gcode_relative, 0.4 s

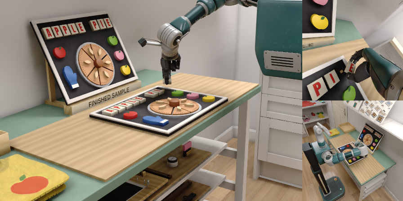R 558 -107 66, 2 -3 -100, 53 -84 4, 37, tips 15 19 124, 24 70 125, 6 71 125, -10 42 56, -22 42 51. Base. Camera -313 1205 480, 56 -77 -30, -81 -58 -2

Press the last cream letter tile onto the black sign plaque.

G91 G1 X2.2 Y11.6 Z-0.8 A-0.3 B0.4 C26.5 S22.1
